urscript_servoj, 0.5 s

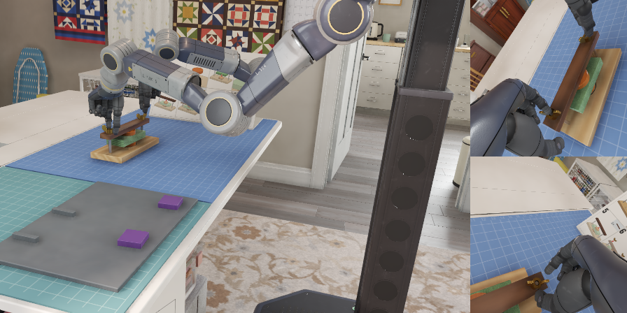R joints -10 54 -28 53 -15 -90 81, 655 -82 121, 11 6 -99, 64 -77 3, 15, tips 15 26 124, 15 67 125, 7 43 74, -10 40 66, -22 39 59. L joints 11 48 -24 59 38 -70 -32, 649 111 106, 3 -2 -100, -76 65 -4, 23, tips 15 -20 125, 15 -74 125, 7 -43 74, -10 -40 66, -21 -39 59. Torso joints 564. Base. Camera 31 1125 435, 24 -91 -32, -96 -28 6
servoj([-0.1773, 0.9368, -0.4845, 0.9269, -0.2566, -1.5692, 1.4179]) # right
rq_move(216) # right
set_thumb([0.015, 0.026, 0.124]) # right
set_index([0.015, 0.067, 0.125]) # right
set_middle([0.007, 0.043, 0.074]) # right
set_ring([-0.010, 0.040, 0.066]) # right
set_little([-0.022, 0.039, 0.059]) # right
servoj([0.1895, 0.8450, -0.4213, 1.0261, 0.6688, -1.2238, -0.5535]) # left
rq_move(194) # left
set_thumb([0.015, -0.020, 0.125]) # left
set_index([0.015, -0.074, 0.125]) # left
set_middle([0.007, -0.043, 0.074]) # left
set_ring([-0.010, -0.040, 0.066]) # left
set_little([-0.021, -0.039, 0.059]) # left
set_torso([0.564])
set_base([0.000, 0.000, 0.0000])

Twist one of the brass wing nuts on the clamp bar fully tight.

servoj([-0.0664, 0.8489, -0.5180, 1.0933, -0.1515, -1.4246, 1.0572]) # right
rq_move(217) # right
set_middle([0.007, 0.043, 0.073]) # right
set_little([-0.021, 0.039, 0.059]) # right
servoj([0.1778, 0.8501, -0.4298, 0.9773, 0.6580, -1.2169, -0.5559]) # left
rq_move(176) # left
set_index([0.013, -0.087, 0.126]) # left
set_little([-0.021, -0.039, 0.060]) # left
